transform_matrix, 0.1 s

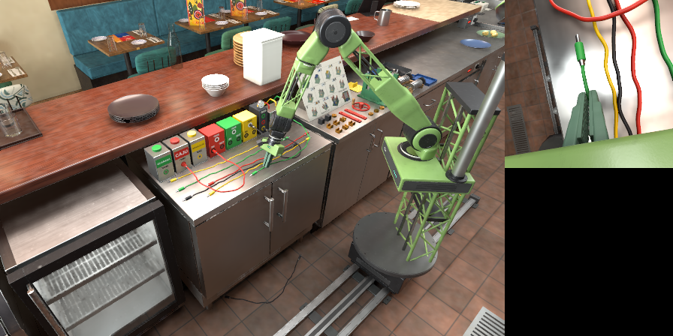R 802 113 877, 27 28 -92, 72 -70 0, 4. Base. Camera 756 1445 1913, 6 -79 -61, -100 -8 -1
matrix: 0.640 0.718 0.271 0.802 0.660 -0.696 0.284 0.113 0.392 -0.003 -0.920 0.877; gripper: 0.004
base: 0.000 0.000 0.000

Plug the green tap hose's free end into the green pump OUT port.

matrix: 0.641 0.719 0.268 0.778 0.661 -0.695 0.283 0.098 0.389 -0.004 -0.921 0.877; gripper: 0.000
